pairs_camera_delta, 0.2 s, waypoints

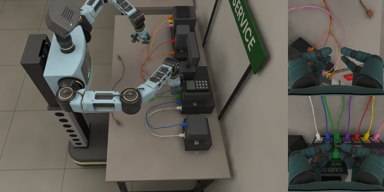R 187 -43 1368, 23 51 83, -3 -85 53, 17, tips 19 -17 109, 19 17 109, -19 13 129, -19 -14 130. L -11 -352 1490, 12 32 94, -88 -41 25, 17, tips 19 17 109, 19 -16 109, -19 -21 131, -19 21 131. Base. Camera 1270, 1 -53 -85

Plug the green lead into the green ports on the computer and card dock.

R: position x=+7 y=+2 z=+1 rotation rx=+0.1 ry=+0.1 rz=+0.1 grip=+1 thumb thumb_x=+0 thumb_y=+0 thumb_z=+0 index index_x=+0 index_y=+0 index_z=+0 middle middle_x=+0 middle_y=-13 middle_z=-6 ring ring_x=+0 ring_y=+14 ring_z=-6 | L: position x=+2 y=+0 z=+1 rotation rx=+0.0 ry=-0.1 rz=+0.1 grip=+1 thumb thumb_x=+0 thumb_y=+0 thumb_z=+0 index index_x=+0 index_y=+0 index_z=+0 middle middle_x=+0 middle_y=+0 middle_z=+0 ring ring_x=+0 ring_y=+0 ring_z=+0 | base forward=+0 left=+0 turn_left=+0.0
